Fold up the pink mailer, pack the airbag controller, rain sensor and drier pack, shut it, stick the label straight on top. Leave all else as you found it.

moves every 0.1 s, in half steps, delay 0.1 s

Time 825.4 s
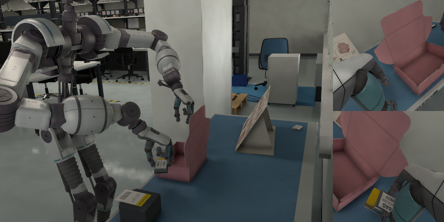C518 R485645539500600500599500489028t521525653i522592654m509556578e366562478 L513634639487598484423500563024t522473653i522412655m509446593e481540771

R525500635499530502500e608576559
R525502631499530502500e612576569
R536508607498526499500e605564571
R555516572497520501500
R565542526497512501500
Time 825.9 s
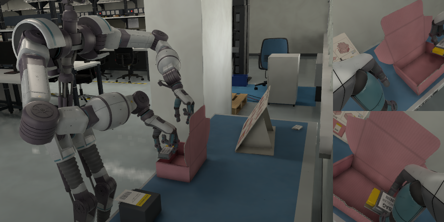C518 R493645572500600500593500462028t521525653i522592654m509556578e394581495 L513634639487598484423500563024t522473653i522412655m509446593e481540771

R562572495
R544594483e511530526
R524598488e502530522
R509580495e495526517
R501558498e493522512
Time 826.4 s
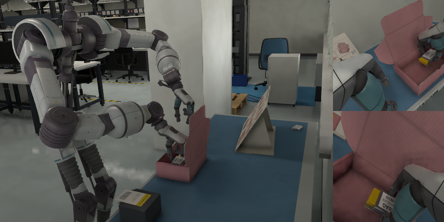C518 R504665572499600499591501459028t521525653i522592654m509556578e399589502 L514634639487598484423500563024t522473653i522412655m509446593e481540771

R503532499501500498500e495512507
R500522500e496508505
Re497504501
R498508499
hold
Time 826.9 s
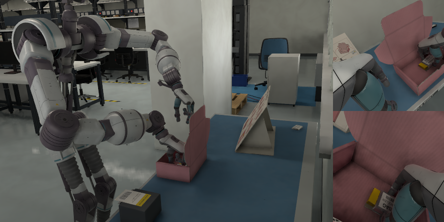C518 R504670572500600500591500459028t521525653i522592654m509556578e398591503 L513634639487598484423500563024t522473653i522412655m509446593e481540771

hold
R500500500
hold
hold
hold
R500498500
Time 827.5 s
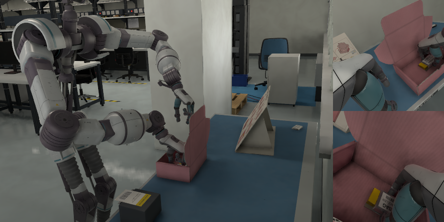C518 R504670572499600499591500459028t521525653i522592654m509556578e398591503 L513634639487598484423500563024t522473653i522412655m509446593e481540771

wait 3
R500500500
R500502500t501507499i501493499
R498506499t500499500i500499500
R498506499i500501500
R498506499
Rt500499500i500501500
